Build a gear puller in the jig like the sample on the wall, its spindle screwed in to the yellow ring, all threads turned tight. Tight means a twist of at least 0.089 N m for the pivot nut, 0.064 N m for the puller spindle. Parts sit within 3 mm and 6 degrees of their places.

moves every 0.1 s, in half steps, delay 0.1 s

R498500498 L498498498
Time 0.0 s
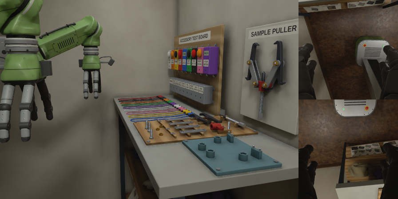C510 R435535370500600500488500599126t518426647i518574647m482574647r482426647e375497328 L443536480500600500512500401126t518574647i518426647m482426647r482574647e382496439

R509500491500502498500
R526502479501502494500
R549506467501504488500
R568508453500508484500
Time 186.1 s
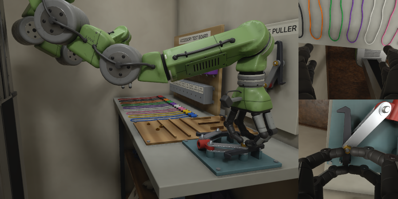C510 R563555386506600502467500594007t518487631i518511631m482506629r482494630e483505391 L467536551500600500530500405126t518574647i518426647m482426647r482574647e414497499

R499500488500572500500t500507496i500488493r500508495
R497502490500566500500i500487493m500492495
R497502494500542500500t500508496i500486492m500491495r500509495
R498502498500516500500t500509495i500485491m500490494r500510494
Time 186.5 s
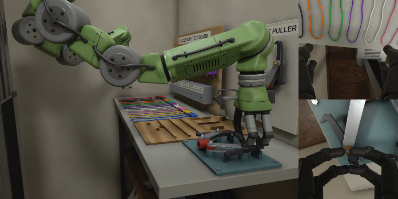C510 R564555384507600499509500600008t518487631i518511631m482506629r482494629e483506391 L467536551500600500530500405126t518574647i518426647m482426647r482574647e414497499

hold
Rt500510494i500484490m500489493r500511493
R498502500502502500500i500483489m500488492r500512492
R498502498502514500500
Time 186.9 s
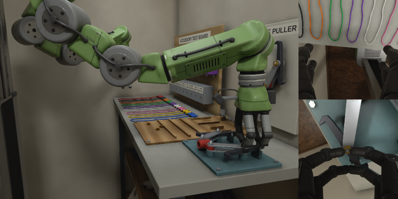C510 R564555384507600499511500599008t518487631i518511631m482506629r482495629e484505391 L467536551500600500530500405126t518574647i518426647m482426647r482574647e414497499

R496502496500526500500t500511493i500481488m500487491r500513491
R495500494500534500500
R495502494500532500500t500512493i500480487m500486491r500514491
R496502496500522498500t501513492i500479486m500485490r500515490
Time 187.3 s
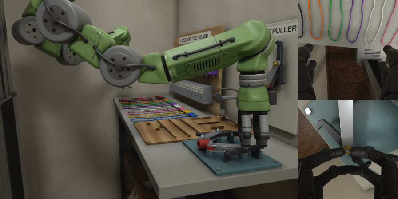C510 R563555383506600498531500595008t518487631i518511631m482505629r482495629e484506391 L467536551500600500530500405126t518574647i518426647m482426647r482574647e414497499

hold
Rt501514491i500478484m500484489r500516488
hold
Rt500511493i500482488m500487491r500514491
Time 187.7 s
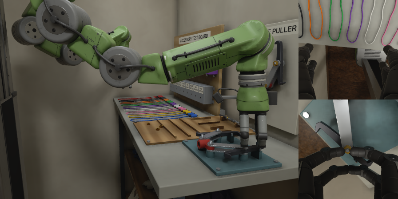C510 R564555383507600497535500594007t519488631i518511631m482505629r482495629e483506391 L467536551500600500530500405126t518574647i518426647m482426647r482574647e414497499

R496500500t500504498i500493497m500495498r500505498
Rt500499500i500501500m500501500r500500501
Rt500498500r500499500
Rt500497500i500502500m500501499r500498499
